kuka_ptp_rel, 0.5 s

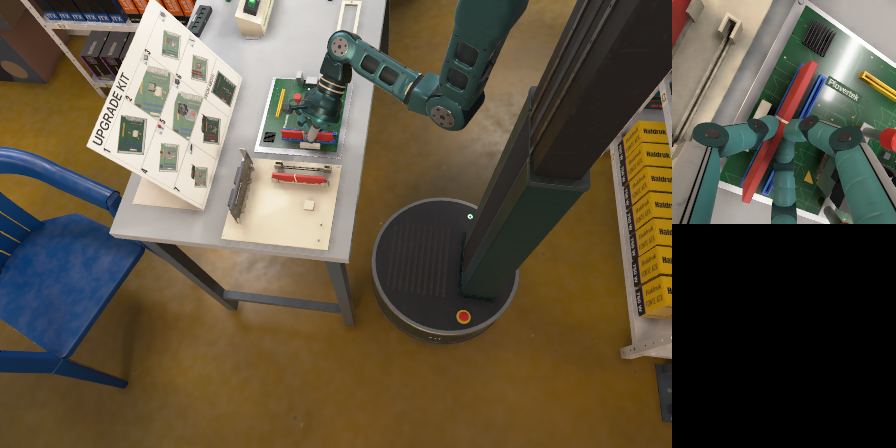R joints 27 -3 100 47 -96 58, 426 -50 40, 43 2 -90, 3 -100 -1, 1, tips 0 -14 151, 6 3 149, -6 3 149. Torso joints 823. Base. Camera 158 593 968, 15 -39 -91, -98 -18 -9

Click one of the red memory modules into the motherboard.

PTP_REL {A1 -0.18, A2 0.19, A3 -1.69, A4 -0.14, A5 1.11, A6 -0.93}
GRIP(30.6)
SET_thumb({thumb_x 0.0, thumb_y -3.0, thumb_z 5.5})
SET_index({index_x -9.5, index_y 3.0, index_z -8.2})
SET_middle({middle_x 8.2, middle_y 3.9, middle_z -6.0})
